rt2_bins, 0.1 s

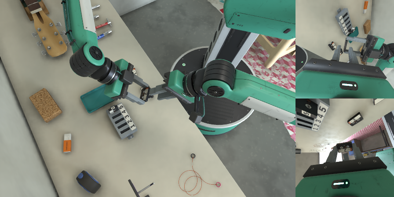R 459 -348 107, -3 72 -69, -100 -4 1, 49. L 463 -299 137, 4 -68 -73, 3 -73 68, 26. Camera 760 -269 796, -39 -8 -92, -24 97 2

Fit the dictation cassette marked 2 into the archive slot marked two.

0 128 128 128 128 128 128 164 128 128 128 128 128 128 194
